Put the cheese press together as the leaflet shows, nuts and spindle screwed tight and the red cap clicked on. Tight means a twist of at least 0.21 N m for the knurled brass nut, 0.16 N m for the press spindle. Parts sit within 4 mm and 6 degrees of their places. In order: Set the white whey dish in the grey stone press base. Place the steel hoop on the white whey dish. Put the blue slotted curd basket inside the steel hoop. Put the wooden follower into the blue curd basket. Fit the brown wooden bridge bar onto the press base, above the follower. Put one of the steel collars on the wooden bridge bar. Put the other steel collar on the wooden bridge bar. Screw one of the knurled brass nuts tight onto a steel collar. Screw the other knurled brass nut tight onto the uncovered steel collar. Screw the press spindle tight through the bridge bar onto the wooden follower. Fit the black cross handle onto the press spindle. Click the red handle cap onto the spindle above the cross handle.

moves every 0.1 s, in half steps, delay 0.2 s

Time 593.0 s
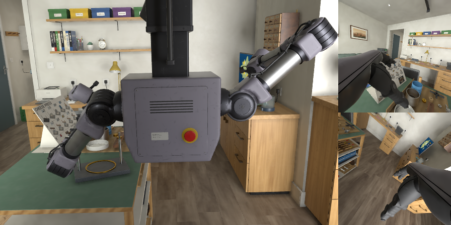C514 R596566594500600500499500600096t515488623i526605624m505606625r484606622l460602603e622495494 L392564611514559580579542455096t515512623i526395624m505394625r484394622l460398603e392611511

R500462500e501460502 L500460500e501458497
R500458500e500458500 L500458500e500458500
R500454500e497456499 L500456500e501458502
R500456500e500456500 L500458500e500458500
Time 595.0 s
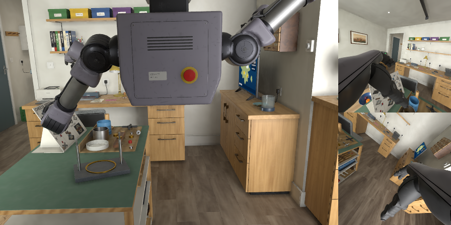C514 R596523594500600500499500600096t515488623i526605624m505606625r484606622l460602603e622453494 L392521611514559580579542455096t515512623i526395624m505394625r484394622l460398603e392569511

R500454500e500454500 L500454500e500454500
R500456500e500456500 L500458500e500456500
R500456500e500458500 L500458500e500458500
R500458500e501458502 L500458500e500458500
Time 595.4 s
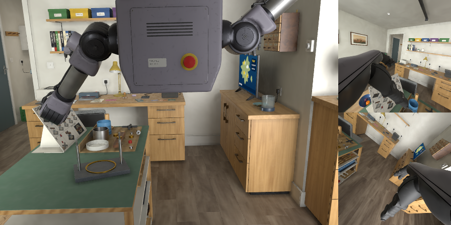C514 R596514594500600500499500600096t515488623i526605624m505606625r484606622l460602603e622444494 L392512611514559580579542455096t515512623i526395624m505394625r484394622l460398603e392560511

R500464500e505464502 L500462500e500460496
R500472500e511470504 L500470500e500464491
R500480500e508480503 L500480500e501474493
R500488500e503488501 L500490500e501486497
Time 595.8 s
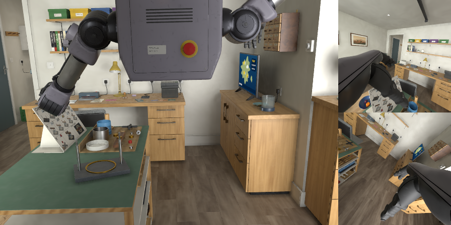C514 R596506594500600500499500600096t515488623i526605624m505606625r484606622l460602603e623435494 L392504611514559580579542455096t515512623i526395624m505394625r484394622l460398603e392551510

hold
hold
hold
hold
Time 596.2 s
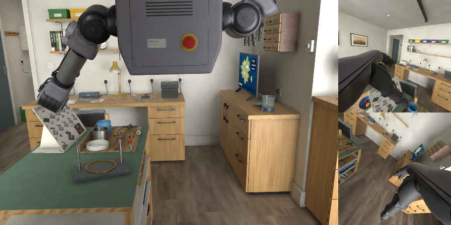C514 R596504594500600500499500600096t515488623i526605624m505606625r484606622l460602603e624432494 L392503611514559579579542455096t515512623i526395624m505394625r484394622l460398603e393548509

R506498499498500501500
R518498496496502500500
R529496490492502502500
R532496484487500504500
R534494479483498506500
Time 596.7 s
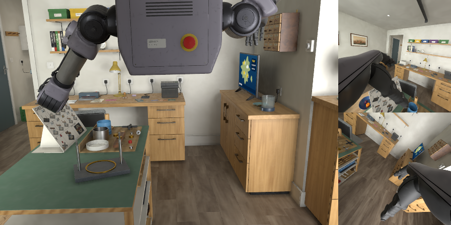C514 R598504593499600498500502600096t515488623i526605624m505606625r484606622l460602603e624433494 L392502611514559580579542455096t515512623i526395624m505394625r484394622l460398603e392548509

R532492471480496510500
R524488466481490516500
R512484465484486521500
R500478464487480524500
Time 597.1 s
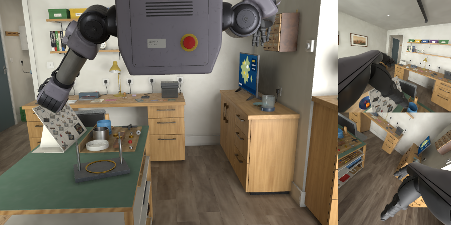C514 R605503588494599486497514599096t515488623i526605624m505606625r484606622l460602603e625433492 L392502611514559580579542455096t515512623i526395624m505394625r484394622l460398603e392548509

R489470468492476529500
R480464472497474530500
R477462476502476530500
R477464480504478527500
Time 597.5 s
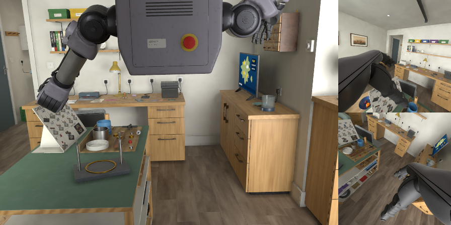C514 R604497581478595477479518596096t515488623i526605624m505606625r484606622l460602603e626434489 L392502611514559580579542455096t515512623i526395624m505394625r484394622l460398603e392548509

R480466487506482522500
R486476494505488515500
R491488495502494508500
hold
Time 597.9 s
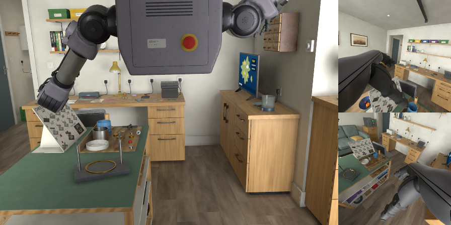C514 R599490577466591477463510592096t515488623i526605624m505606625r484606622l460602603e626435487 L392502611514559580579542455096t515512623i526395624m505394625r484394622l460398603e392548509

hold
hold
B500499501
B500497503
B501494508
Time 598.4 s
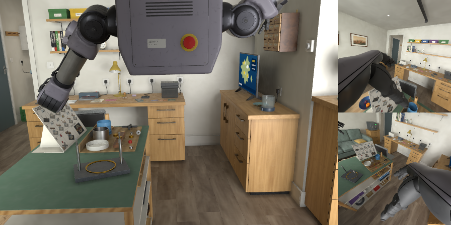C514 R598489577464590476461509592096t515488623i526605624m505606625r484606622l460602603e626434487 L392502611514559580579542455096t515512623i526395624m505394625r484394622l460398603e392548509

B501490513
B502487517
B502483521
B503479526
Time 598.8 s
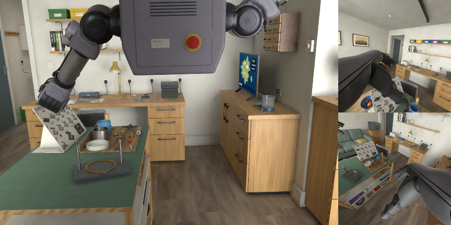C514 R598489580465590475459509591096t515488623i526605624m505606625r484606622l460602603e628434490 L391502609512559580580542457096t515512623i526395624m505394625r484394622l460398603e394548507

B503475531
B504472535
B504470539
B505466544
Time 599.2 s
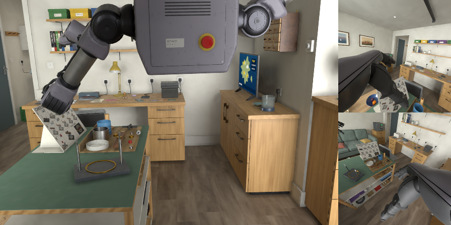C514 R598489588467590472452509587096t515488623i526605624m505606625r484606622l460602603e634434500 L390502601506559581583542463096t515512623i526395624m505394625r484394622l460398603e400547501

B505463547
B506459551
B507456555
B508453559
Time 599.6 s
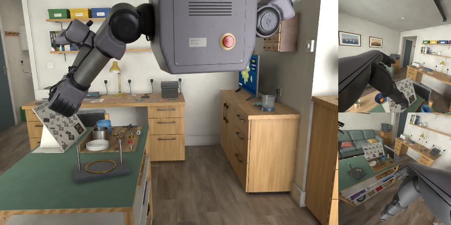C514 R597489602471590468441509580096t515488623i526605624m505606625r484606622l460602603e643434518 L389502589496559581587542474096t515512623i526395624m505394625r484394622l460398603e410547491

B508451562
B509448566
B509447568
B510444572
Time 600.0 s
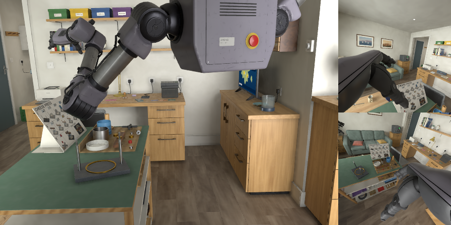C514 R592489620477590464428509569096t515488623i526605624m505606625r484606622l460602603e652434545 L389502572482559579590542489096t515512623i526395624m505394625r484394622l460398603e427547479

B510441575
B511439578
B511438579
B512436581
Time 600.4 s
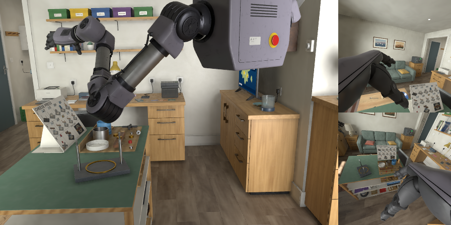C514 R583489641485590460416509553096t515488623i526605624m505606625r484606622l460602603e657434579 L394502552466559573590542508096t515512623i526395624m505394625r484394622l460398603e449547469

B512434584
B513432587
B513432587
B513430590
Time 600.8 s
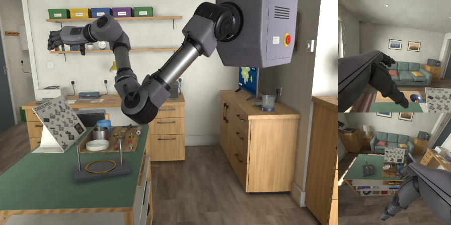C514 R567489662495590457406509532096t515488623i526605624m505606625r484606622l460602603e654434618 L404502531450559564586542529096t515512623i526395624m505394625r484394622l460398603e477547463

B513429591
B513428592
B514427593
B515426594
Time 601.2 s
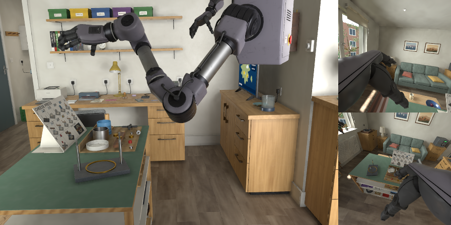C514 R545489679506590457401509507096t515488623i526605624m505606625r484606622l460602603e640434658 L421502511436559549576542549096t515512623i526395624m505394625r484394622l460398603e508547464

B514428592
R498500501 B514426594
B514427593
B514426594
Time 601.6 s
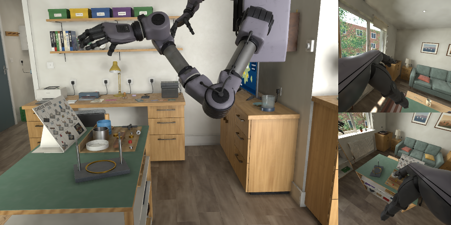C514 R518489691517590460402509481096t515488623i526605624m505606625r484606622l460602603e615434696 L442502497425559531561542568096t515512623i526395624m505394625r484394622l460398603e539547474

B514427594
B514429592
B514429591
B513431588
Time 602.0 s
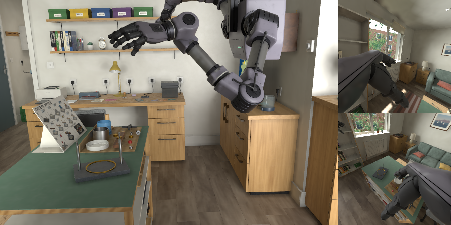C514 R489489695526590466411509456096t515488623i526605624m505606625r484606622l460602603e582434725 L467502488420559510541542581096t515512623i526395624m505394625r484394622l460398603e566547491

B512432586
R500500500 B512434584
B512433585
B512435583
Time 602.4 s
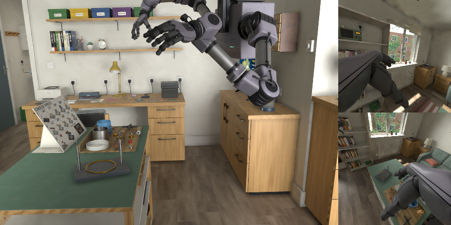C514 R462489692534590474425509435096t515488623i526605624m505606625r484606622l460602603e543434744 L492502485420559489519542589096t515512623i526395624m505394625r484394622l460398603e587547514

R500500500498500501500 B512437581
B511440577
B510441576
B510443572
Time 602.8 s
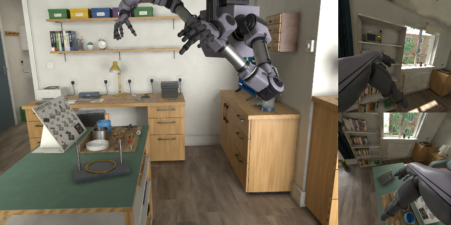C514 R437489683539590482442509419096t515488623i526605624m505606625r484606622l460602603e505434753 L515502489424559471498542591096t515512623i526395624m505394625r484394622l460398603e601547539

B509446569
R499500498 B509449565
B508451562
B507455557
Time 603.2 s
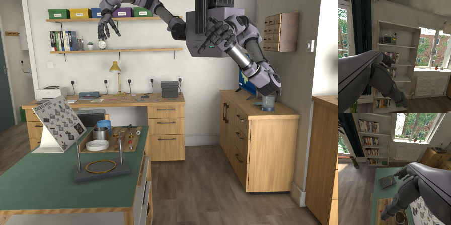C514 R419489671542590490460509409096t515488623i526605624m505606625r484606622l460602603e470434753 L533502496432559456480542588096t515512623i526395624m505394625r484394622l460398603e608547563

B506457554
B506460551
B506463547
B505467542
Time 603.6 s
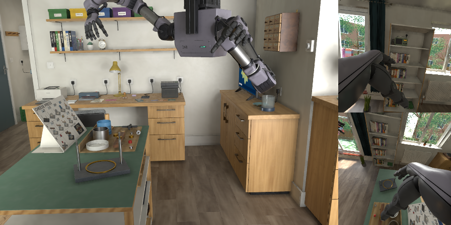C514 R405489658543590497475509404096t515488623i526605624m505606625r484606622l460602603e442434747 L547502505440559446466542584096t515512623i526395624m505394625r484394622l460398603e610547584

B504469539
B503472535
B503476530
B503480526
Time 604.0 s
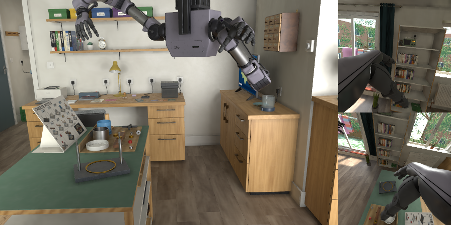C514 R397489648543590502486509401096t515488623i526605624m505606625r484606622l460602603e422434740 L556502513447559439456542579096t515512623i526395624m505394625r484394622l460398603e609547599

B502484521
B502487516
B501491512
B501494507
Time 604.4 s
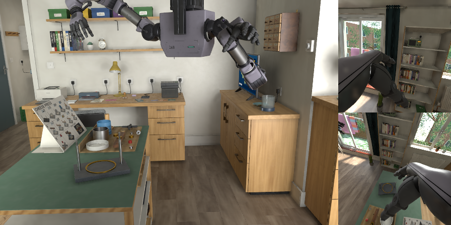C514 R393489641543590505493509401096t515488623i526605624m505606625r484606622l460602603e410434735 L561502518451559436450542576096t515512623i526395624m505394625r484394622l460398603e607548608

hold
hold
hold
hold
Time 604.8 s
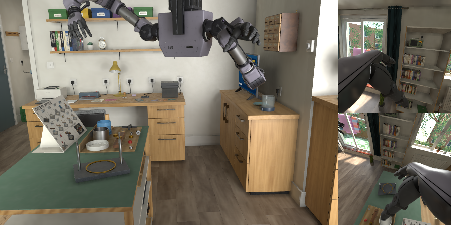C514 R392489640543590506495509401096t515488623i526605624m505606625r484606622l460602603e406434733 L562502519452559435449542575096t515512623i526395624m505394625r484394622l460398603e606548611

hold
B504497505
B512490517
B519484527
B519484527
